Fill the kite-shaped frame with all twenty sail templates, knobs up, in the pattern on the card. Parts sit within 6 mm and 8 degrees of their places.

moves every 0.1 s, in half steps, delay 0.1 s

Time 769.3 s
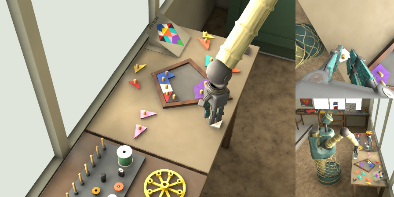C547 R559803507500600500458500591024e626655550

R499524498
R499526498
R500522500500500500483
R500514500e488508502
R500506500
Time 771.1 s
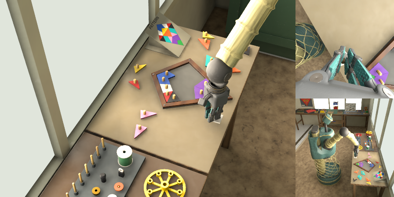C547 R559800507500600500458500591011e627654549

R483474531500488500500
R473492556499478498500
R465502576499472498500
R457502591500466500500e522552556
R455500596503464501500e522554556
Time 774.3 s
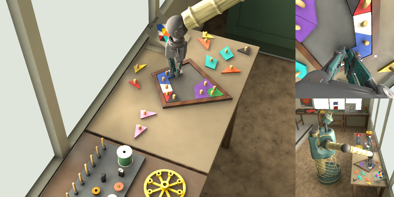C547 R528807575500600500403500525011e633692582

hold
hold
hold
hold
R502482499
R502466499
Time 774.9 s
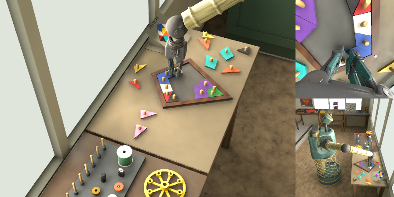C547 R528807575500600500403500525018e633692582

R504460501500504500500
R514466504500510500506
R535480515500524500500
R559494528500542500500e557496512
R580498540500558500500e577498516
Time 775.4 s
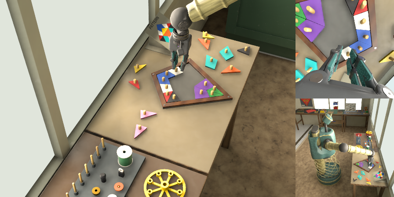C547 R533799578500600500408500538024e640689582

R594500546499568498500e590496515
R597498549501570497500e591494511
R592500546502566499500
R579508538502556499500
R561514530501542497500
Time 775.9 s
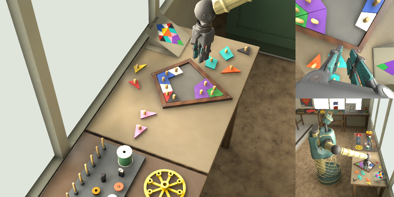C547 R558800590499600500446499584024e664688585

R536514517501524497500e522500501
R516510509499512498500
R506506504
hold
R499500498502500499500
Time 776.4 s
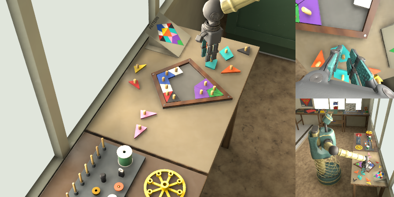C547 R565803594500600499461501592024e671688585

hold
hold
R499498498
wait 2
R499510498
R500522500
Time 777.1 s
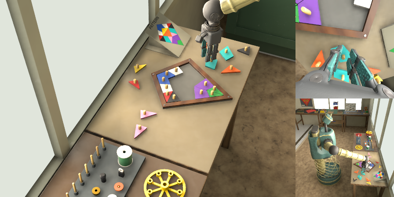C547 R565803593500600500462500592024e670688585

R500526500498500501500
R501520497498500501483
R501512497
R499504498
hold
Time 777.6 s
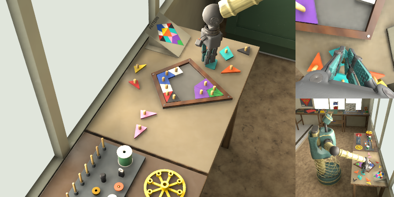C547 R565808593500600499461501592011e668689586

hold
R500488500500500500496e506500500
R500474500e511494496
R499460496500504500500e512484492
R495454491502510499500e504476488
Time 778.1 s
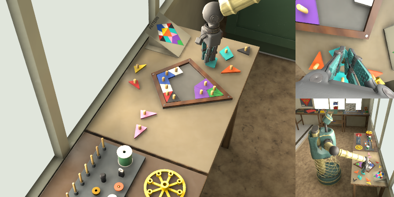C547 R565805594500600499462501592011e669689586

R485454482502526499500e490466482
R476462472500542500500
R469480464500556500500
R466492457500568500500e442454467
R465498453500572500500e439456464
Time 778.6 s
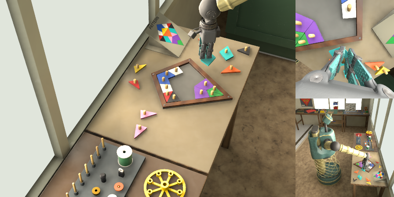C547 R559796587500600500498500600011e664679580

R465498453498574501500e437454458
R467498452500574500500e435452453
R468498452500574500500e436454450
R470498451501574502500e437454446
R471498453501574502500e437456441
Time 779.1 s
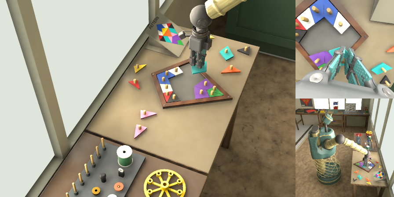C547 R550796574500600500563500578011e646666568

R472498450500574500500e436458437
R473498448500574500500e435462434
R473498446500574500500
R473498446498574501500
R473498448498572501500
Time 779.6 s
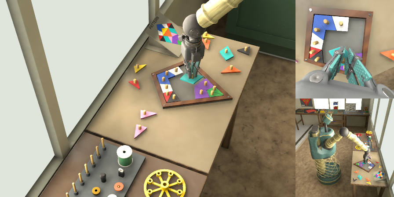C547 R542796560500600500598499518011e627654550

R479500450500566500500e446476430
R481506458500554500500e454486442
R486514467500540500500e462494458
R493516479500524500500
R497512491500512500500
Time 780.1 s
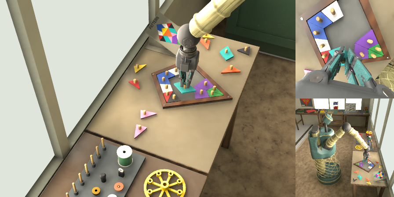C547 R537798549501600500595500468011e613649532

R499506496
hold
hold
hold
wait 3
R500514500499500503500
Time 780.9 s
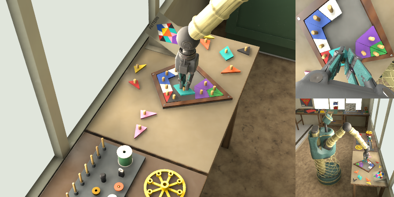C547 R536799548500600500594500465011e611649531

R501528502
R501532502
R500524500501498502500
R502514493
R501508489500498500500
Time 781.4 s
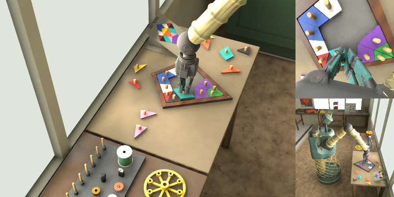C547 R536806548499600500594501465011e608652532

R499504492500498500500
R499502496500498500510
R501500497500500500507
hold
R500500500
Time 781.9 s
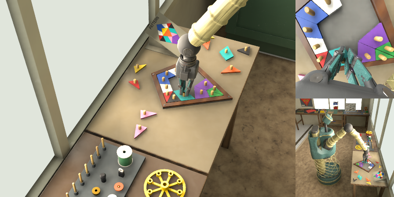C547 R536807547499600500594501466011e606652532

hold
hold
hold
hold
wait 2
R500484500
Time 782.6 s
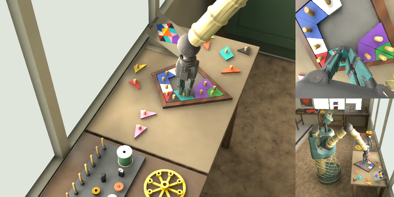C547 R536807547499600500594501466018e606653532

R500468500e521486499
R496462499e523486498
R485468505500504500506e512492498
R463482515500510500500e489506499
R441494525500514500500e466522501
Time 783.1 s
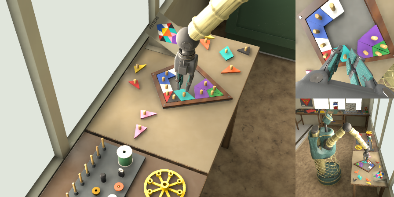C547 R534799548499600500593501464024e610650531

R418500533499520498500e448536501
R403500538500524500500e439544500
R396500542502524499500e434550500
R397500544502526499500
R400502541501526502500
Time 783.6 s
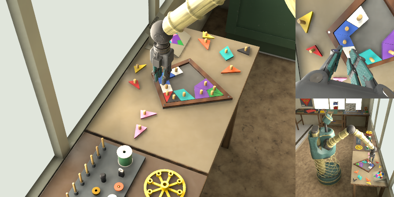C547 R510799558500600500584499446024e597660532

R405502537501524502500
R422508531501518502500
R442514522501514502500e461546503
R467516514e477532506
R486512507503504501500e488516502
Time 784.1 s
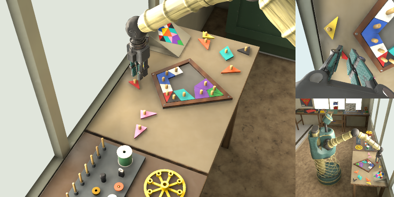C547 R489802567500600499573499432024e581674531

R496506501e496506499
hold
hold
hold
hold
R500512500499500503500
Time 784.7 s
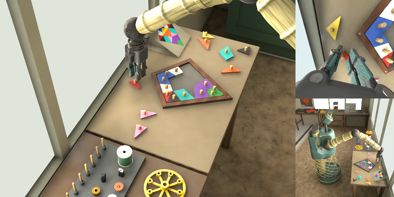C547 R488803567500600500572500431024e580677531

R500524500
R500526500
R499522498500500500483
R501512497
R502506499
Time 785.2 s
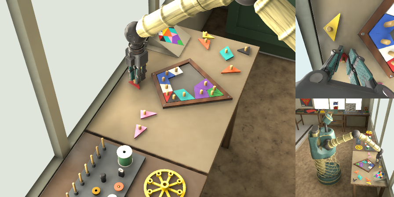C547 R487808567499600500572500431013e578679532

hold
hold
R500488500500500500496
R502474499
R504460501500496500500
R510454503500488500500
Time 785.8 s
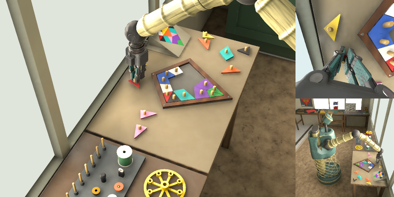C547 R488806568499600499572501431011e579678532

R522454514500472500500
R537462521500456500500e552476539
R552476527500438500500e561482555
R562492532499426498500e565490564
R564498531499422498500e567496566
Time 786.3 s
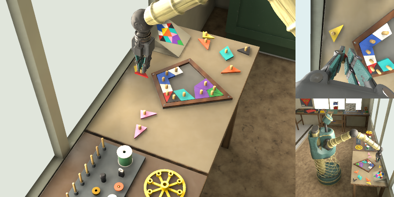C547 R496796572498600500591501459011e591671539

R564500531500422500500e571500564
R565500528502422499500e573502564
R564498526502420499500
R565498524501420497500
R565500522499422498500e577514558
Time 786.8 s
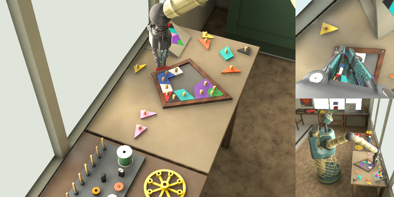C547 R513796580499600500595501532011e611671557

R562498521500424500500e581516557
R562500519500428500500e576518550
R551506514500440500500
R537514510500456500500
R521514505502474499500
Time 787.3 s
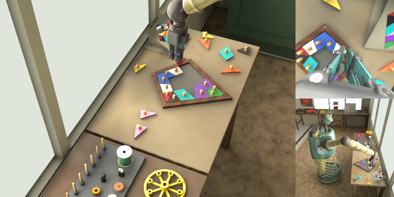C547 R530797586499600499553501585011e631675570

R511512502502488499500
R504506499
hold
hold
hold
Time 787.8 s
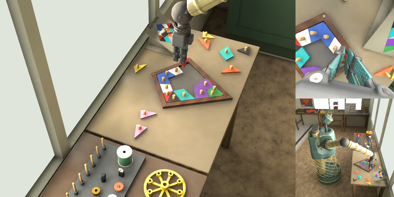C547 R533799587499600500542500591011e634677572

hold
hold
R500500500
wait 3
R501514497497500499500
R502528499497498499500
R500530500e493518509
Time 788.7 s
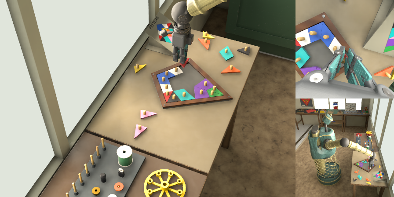C547 R533801587500600499542501591011e633678573

R500524500e494514506
R500514500e493508505
R496508501e494506502
hold
R499504498500500500510
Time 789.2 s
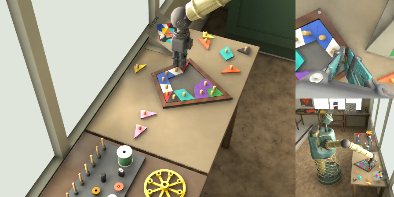C547 R533807587500600499542501591011e631681574

R501500497500500500507
hold
hold
hold
hold
R500482500
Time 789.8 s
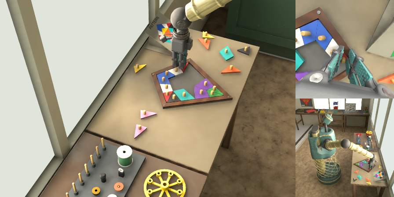C547 R533807587500600499542501591018e631681574

R497466499
R495460498500496500500
R486466496500490500506
R463482496500476500500
R437496496502458499500e459530504
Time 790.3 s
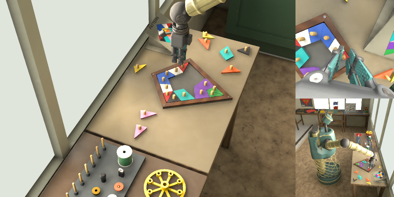C547 R531800587500600499538501592021e632679573

R414502496502442499500
R403500494500432500500
R397498491501428502500
R397498491501426502500
R402500492501428502500e428552487
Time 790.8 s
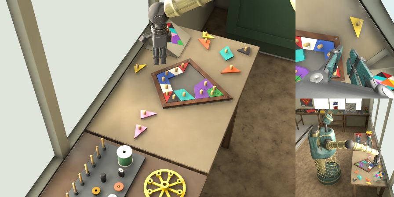C547 R508799586501600499485501599024e615689572

R409502493501434502500
R426508494499444504500
R443514494499458504500
R468514498501476502500
R485510499501488502500
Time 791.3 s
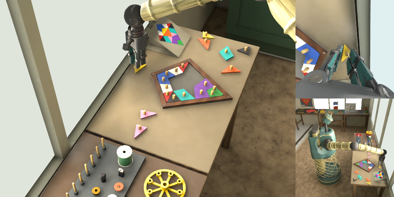C547 R486801584500600499434501575024e598702568

R496504499
hold
hold
R499500498
hold
hold
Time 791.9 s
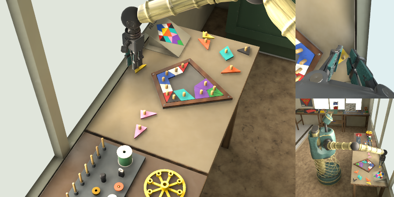C547 R484803584499600499430500572024e596703567

hold
R502510499502500499500
R502522499503500497500
R499526498
R499522498500500500483
R502512499
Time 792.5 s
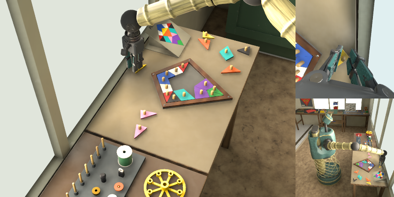C547 R484807584501600500430500572024e594705567

R500504500
R499500498
hold
R499500498500500500496
hold
hold
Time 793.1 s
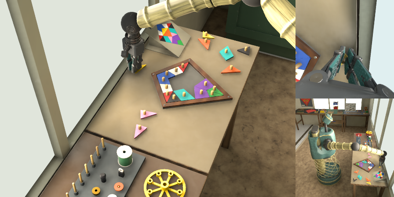C547 R484809584501600500430500572011e594705567

hold
R500486500
R502472499e510492503
R503458497500504500500e511484502
R507454495500512500500e513476500
R514454491500526500500e516466497
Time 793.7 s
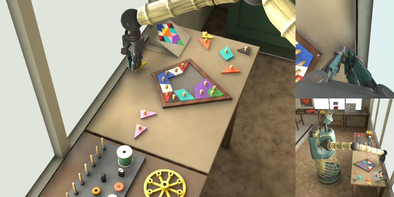C547 R485804584500600500431500573011e596703567

R523462486500544500500e522462497
R534476482500560500500e525460498
R542492479499572498500e526458495
R545498478499578498500e525458493
R545498478500578500500e525456491
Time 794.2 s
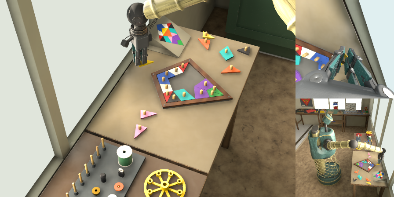C547 R492796580500600500470500596011e602693566

R550498479500578500500e526454489
R552498478499578498500e524452485
R552498478499578498500e523450479
R552498478500578500500e521448476
R555498477500580500500e520446472
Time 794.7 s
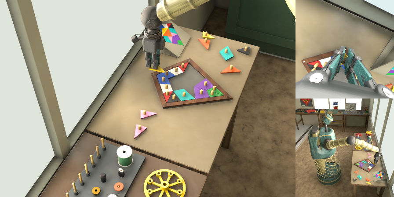C547 R505796575500600500543500590011e609679563

R555496477499578498500e517446464
R555498475499576498500e514448461
R553500475499570498500e509450459
R543506479500558500500e503460465
R532512483500544500500e497476473
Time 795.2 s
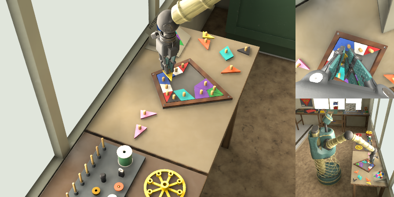C547 R520796568500600499592501539011e614665553

R518514492499526498500e494490483
R509512497499512498500e493498492
R504508499e496502499
Re498500501
R499500498
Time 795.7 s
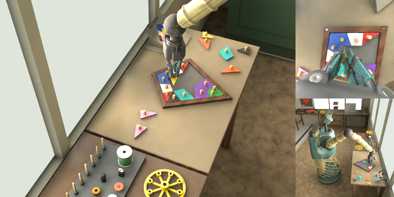C547 R525799566500600499598500517011e613662549

hold
hold
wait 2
R499514496501500502500
R501528496
R501532497
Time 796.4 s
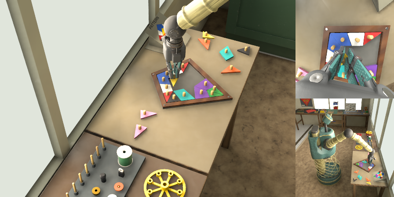C547 R525802566499600500598501518011e612662549

R499524498
R499516498
R497508499e498508505
R497504499e501504504
R499502498501500502510e501502502
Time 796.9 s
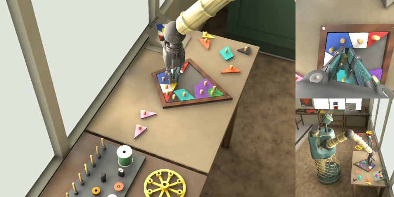C547 R525807566499600500598501518011e609665550

R499500498500500500507
hold
hold
hold
hold
R500482500
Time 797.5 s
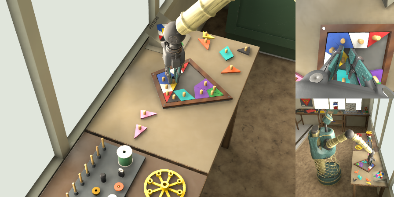C547 R524807565499600499598501518018e609665550

R499466498
R498460494
R493468486500500500506
R477482470
R461494450e469498473
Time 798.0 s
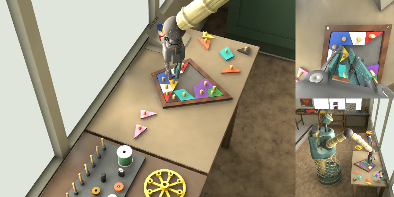C547 R524800564499600500598501518020e612662548

R449500431502502499500e453502463
R438498420
R436498414500502500500
R436500412
R437500416e448510453
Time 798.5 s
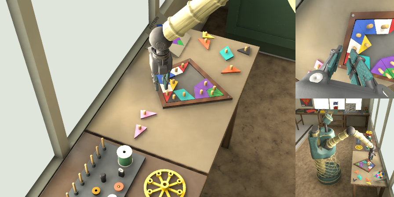C547 R509799546500600500599500516024e599661537

R442500423e454514459
R452508436e458516466
R464516451498502501500
R479516471
R491512486
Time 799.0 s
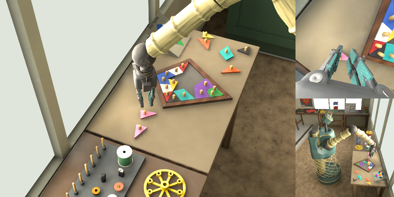C547 R495801527500600500599500516024e586665525

R499506496
hold
hold
R500500500
hold
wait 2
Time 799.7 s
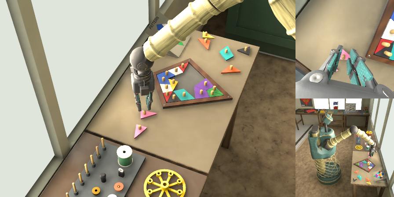C547 R494803525500600499599501515024e584666524

R500510500
R500522500
R500526500
R500522500500498500483
R502514499
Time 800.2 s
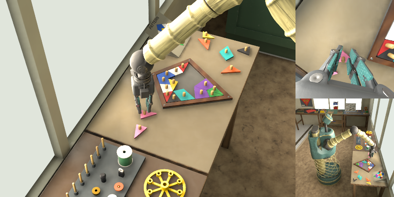C547 R494807525500600499599500515024e583668524

R502506499
hold
R500504500
R500504500500500500496
hold
R500500500
R500490500
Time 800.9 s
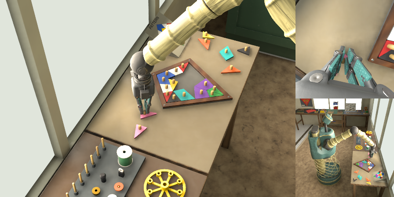C547 R494808525500600499599501516011e582669525

R502474499502502499500
R507460502502504499500
R515454507500510500500e528472503
R537454521500528500500e542462505
R564462537499546498500e550452498
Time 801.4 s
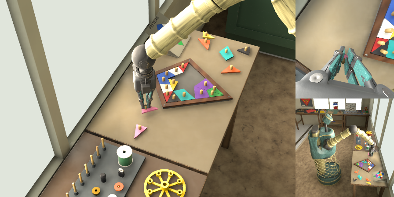C547 R496800527499600500600501509011e586664524

R589476550499562498500
R605490559499574498500
R610500561499578498500
R610500561501580497500e545460482
R606500556501578497500e540464482
